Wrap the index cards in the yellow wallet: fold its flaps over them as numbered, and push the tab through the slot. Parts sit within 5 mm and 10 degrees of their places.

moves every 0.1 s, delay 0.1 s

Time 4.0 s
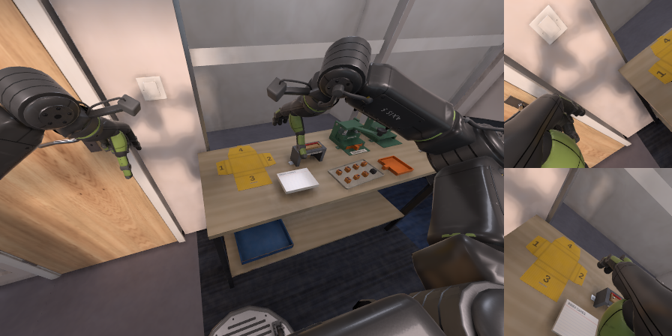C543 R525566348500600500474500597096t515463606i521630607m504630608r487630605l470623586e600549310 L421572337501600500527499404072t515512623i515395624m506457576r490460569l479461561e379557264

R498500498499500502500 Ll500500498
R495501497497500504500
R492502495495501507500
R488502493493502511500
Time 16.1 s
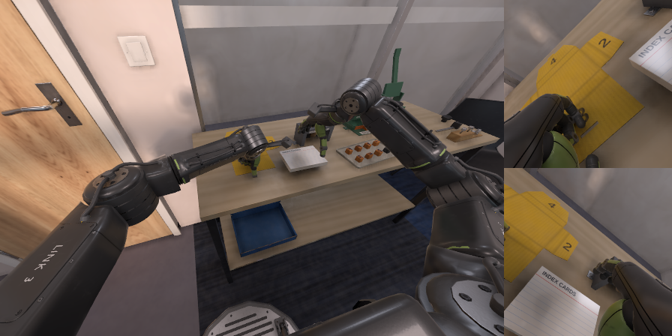C543 R553586373500600500474500597096t515475615i521619616m504620617r487620613l472616594e607570301 L500612367501600497514496401023t516479606i516426608m506456574r490460566l479461560e440562298

hold
Li500502502
L498504492i500502501e498499500
L496504485e491500499
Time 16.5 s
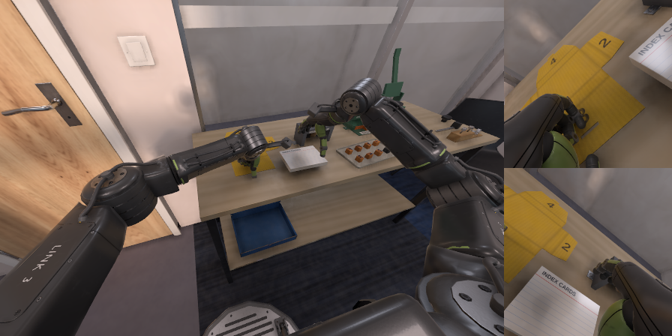C543 R553586373500600500474500597096t515475615i521619616m504620617r487620613l472616594e607570301 L500612366501600496514496401022t516479606i517427608m506456574r490460566l479461560e440562298

L493503477e485500499
L491503470
L489503465
L489503463
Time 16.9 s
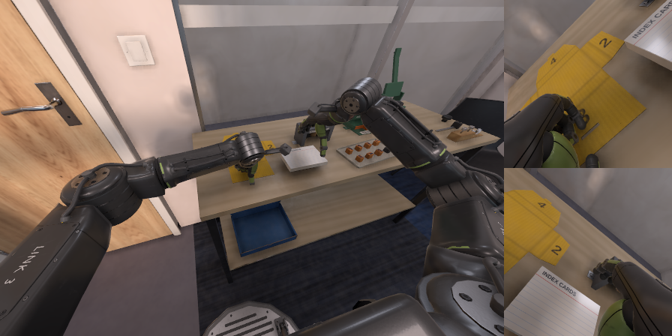C543 R553585373500600500474500597096t515475615i521619616m504620617r487620613l472616594e607569301 L497612355501600496514496401022t516479606i517428608m506456574r490460566l479461560e431562297

L489503463
L489503463
R499505499 L488503462
R497516499 L488502462i499499501e482501494
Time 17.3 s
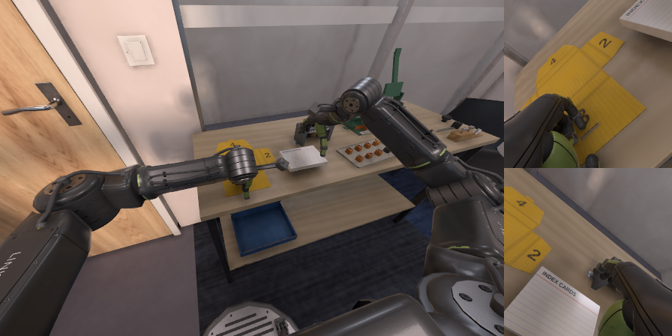C543 R553586373500600500474500597096t515475615i521619616m504620617r487620613l472616594e608570301 L493612340501600496514496401022t516479606i517428608m506456574r490460566l479461560e422563295

R497522499499501500500 L489502463e486500495
R498521499 L489503464e487501495
R499520499 L490503468
R499518499 L492502474
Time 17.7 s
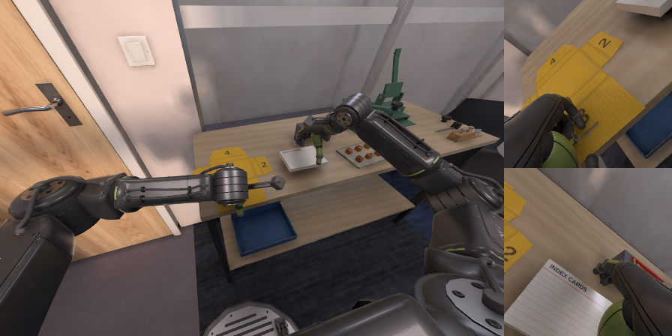C543 R552597373500600499475501597096t515475615i521619616m504620617r487620613l472616594e609573299 L489612326501600496514496401022t516479606i517427607m506456574r490460566l479461560e415563293

R499514499 L494502482
hold
hold
R500498499
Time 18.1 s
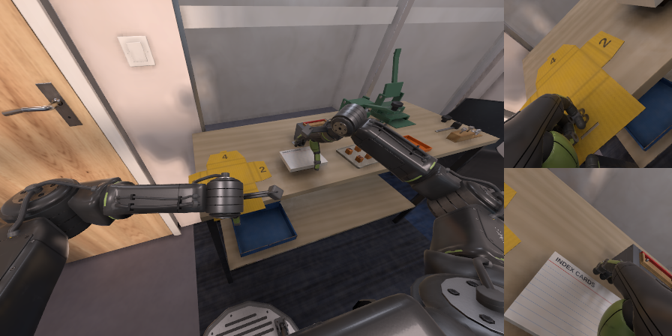C543 R552601374500600499475501597096t515475615i521619616m504620617r487620613l472616594e609574298 L488612322501600495514495401022t516479606i517427607m506456574r490460566l479461560e414564292

hold
Rt500507505i500489507m500487507r500489507l500489508 L498497497
Rt500512507 L498488497
Ri500488507m500487506r500488507l500489508 L494481499501503500500
Rt500507503i500488504m500488502r500488503l500490505 L485481502502508499500i500500499
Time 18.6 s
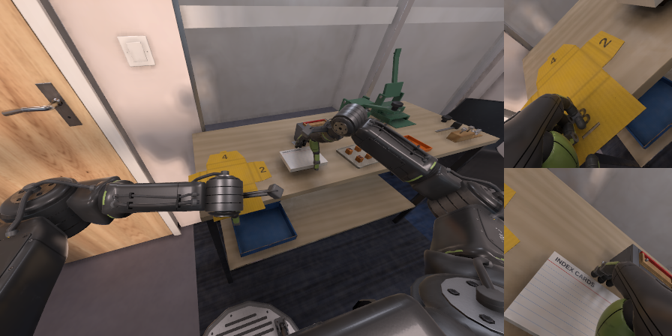C543 R552601373500600499475501597096t515484621i521609623m504608624r488609620l473602603e609574298 L487608321501600495513495401022t516479606i516427609m506456574r490460566l479461560e413561292

Rt500513503i500499500m500501500r500489501l500490505 L478487504503512498500
Rt500506502i500501500m500500501r500492500l500496502 L475493505504514498500
Rt500510503i500499501m500497501r500499500l500504498 L473496506504515498500
Rt500518503i500490503m500491501r500495501 L473497506503515498500
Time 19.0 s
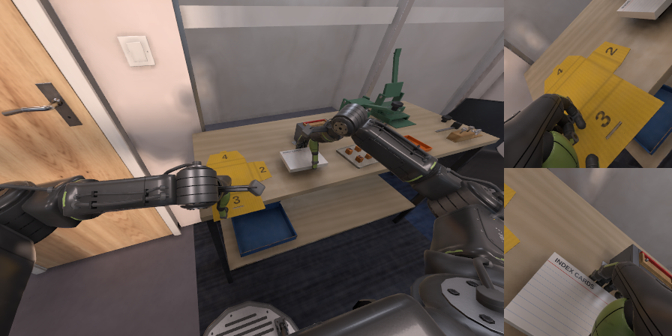C543 R552601373500600499475501597096t516487623i521608623m504606625r487603621l472595607e609574298 L478604324503600500495500400022t516479606i516427608m506456574r490460566l479461560e398560283

Rt500527504i500486504m500490501r501493502 L474497506503515498500e469499473
R499498499t500527504m500492501 L475496507503515498500e470498472
R498492498t500531505i500484504m500488500l499499501 L474496507503515498500e474500472
R494481498r500495501 L473497507503515498500e475500471
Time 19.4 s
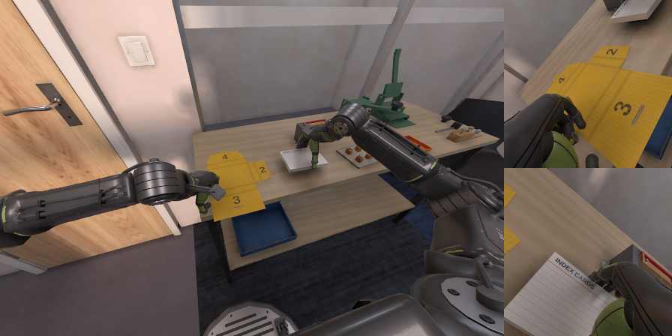C543 R552600373500600499475501597096t516488623i521605624m504604625r487603621l473598606e609573298 L467603328506600503472505404022t516479606i516427608m506456574r490460566l479461560e385560271

R482479496 L473497506504515498500e480500473
R465488491i499486503 L474497506504515498500e484500476
R453496488 L474497507503515498500e486498479
R449499488 L474497508503516498500
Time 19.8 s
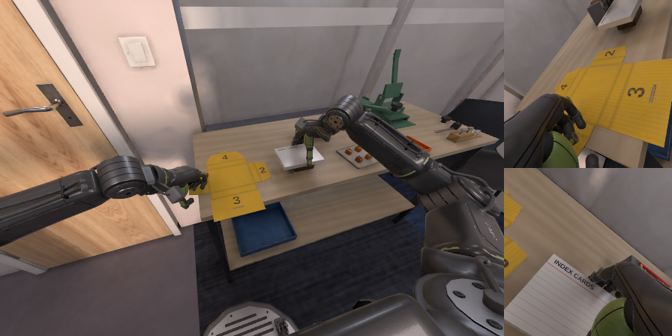C543 R542595371500600499475501597096t516488623i521604625m504603625r487602621l472596606e602576305 L455603331510599507451511413022t516479606i516427608m506456574r490460566l479461560e377560260

R449499488500499500500 L474496508504516498500
R450497489 L474495508504515498500
R450500488t498531505r501495501 L475497507503515498500
R450500488 L476496508504515498500
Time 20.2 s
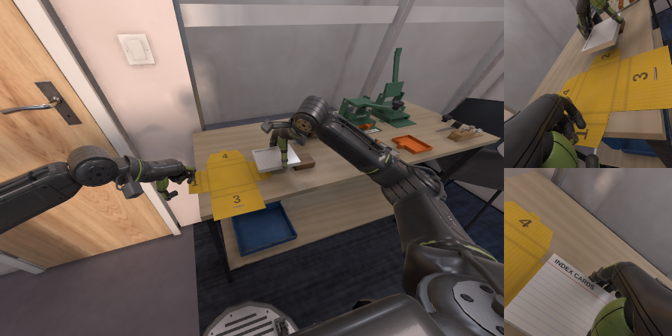C543 R519594367500600499474501597096t516488623i521604625m503603625r487602621l472596606e586578315 L444600335515598509434517427022t516479606i516427608m506456574r490460566l479461560e374560255

R451500488e461500516 L475497509504516498500
R451501488t501518500i500490501m500493500r500497500l500498501 L475497509504516498500
R452501489i500493500m500495500 L477497508504515498500
R462502491500499500500t500483496i501500498m500495500r500492499l501493502 L482497506503512499500
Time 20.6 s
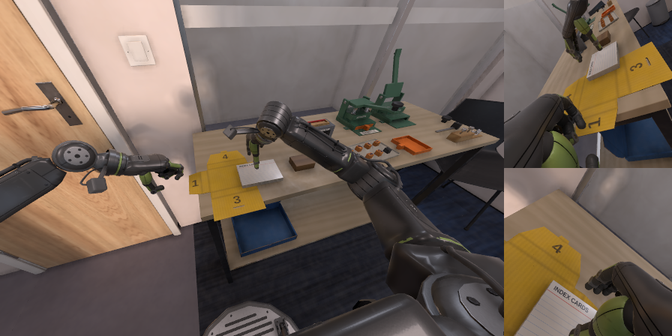C543 R497595362500600499474501597054t515521628i520588628m504590625r488597622l472595607e569579322 L433600340521597510420523445022t516479606i516427608m506456574r490460566l479461560e375565255

R483500495t500484497i501500498m500495500r500489500l501496502 L492497503
Rt500489497i501499498l500495501 L500498500500502500500
Rt500499500i500501500m500496500r500495500l500497501
R501499499t500499500i500500499m500499500r500499500
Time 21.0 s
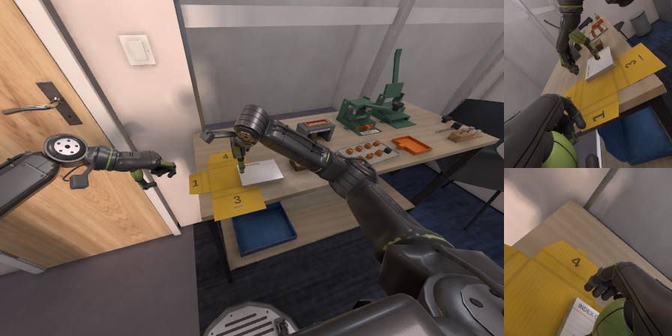C543 R490596361500600500474501596063t515507624i521586625m504585625r488586622l472589609e565579322 L430599341523597510416525453022t516479606i516427608m506456574r490460566l479461560e376565257

Rt500506500i500496500m500499500
Rt500514499i500491500m500497500
R504499499t500507500i500499500m500503500r500505500l500504498
R508500499t499483499i500519497m500519498r500517498l499515494
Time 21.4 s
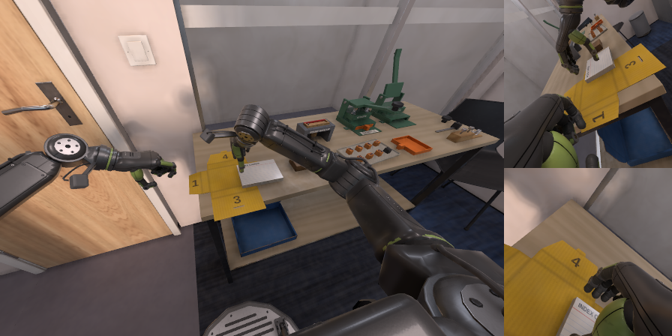C543 R490596360500600499474501596051t515516624i521581626m504582625r488586622l473587609e565579322 L430599341523597510416525453022t516479606i516427608m506456574r490460566l479461560e376565257

R513500500t499462494i500534493m500534494r500524496l499526486
R516501500500501500500t498464492i500532491r500526492l500521488
R519501500t498477491m500519493r500519493
R521502500t498490495l500505495
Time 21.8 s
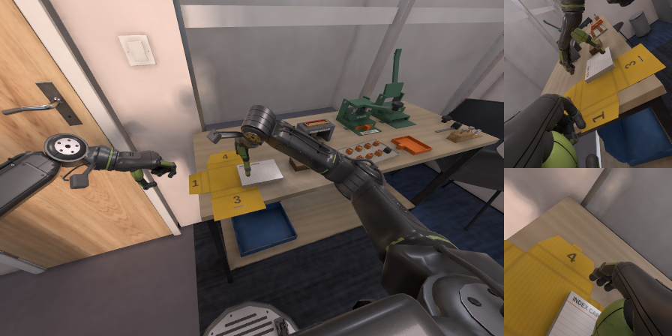C543 R496596361500600499474501597096t514481619i521615618m504615620r488613616l472612597e571580321 L430599341523597510416525453022t516479606i516427608m506456574r490460566l479461560e376565257

R522502500t500496498l500504497
R522502500501501500500t502498499
R521501500
R518501500
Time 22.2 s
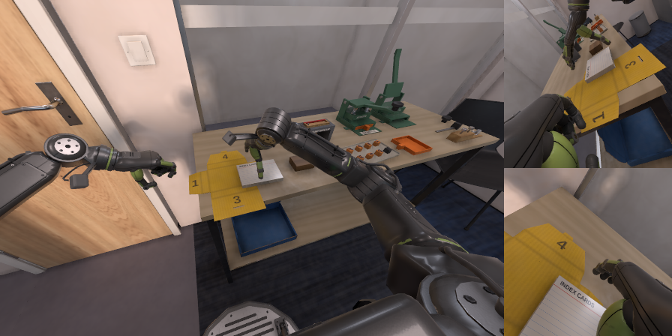C543 R506597361500600501475500597096t514475616i521619616m504620617r487620614l472616593e579581317 L430599341523597510416525453022t516479606i516427608m506456574r490460566l479461560e376565257

R514501500
R510501499
R506505499
R503512500
